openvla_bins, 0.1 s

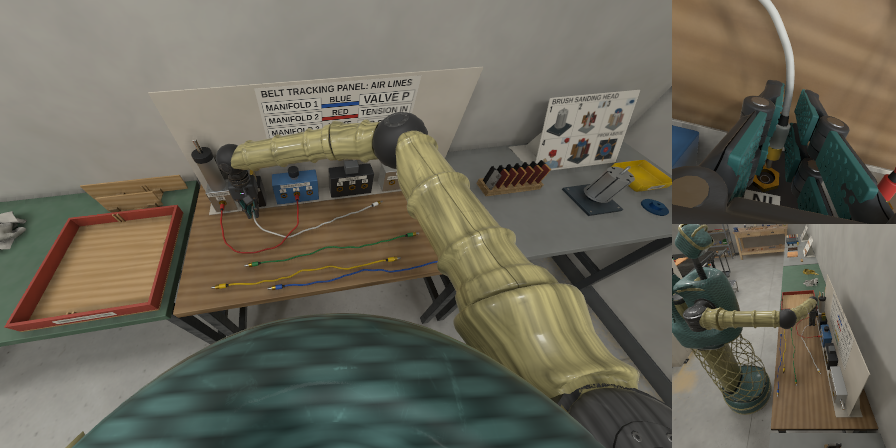R -304 -50 924, 0 60 80, -99 12 -9, 14. Base. Head -3 53. Camera 773, 0 -60 -80

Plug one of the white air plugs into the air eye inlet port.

127 127 129 128 128 128 0 128 128 128 128 128
